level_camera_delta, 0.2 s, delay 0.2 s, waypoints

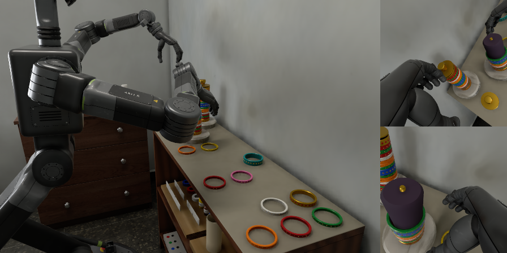R 38 327 1106, -17 91 37, 92 2 38, 89, tips 14 -5 124, 21 99 125, 4 99 125, -13 99 122, -27 98 106. L -103 143 1359, 0 100 0, -98 0 18, 67, tips 15 -6 124, 21 -88 125, 4 -88 125, -13 -88 121, -27 -90 108. Base. Camera 475, 0 34 94, 100 1 0

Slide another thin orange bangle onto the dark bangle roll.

R480550470474527494499t500501500i500500500m500500500r500500500l500501500 L500501501500501500501t500500500i500500500m500499500r500500500l500500500 B500501500
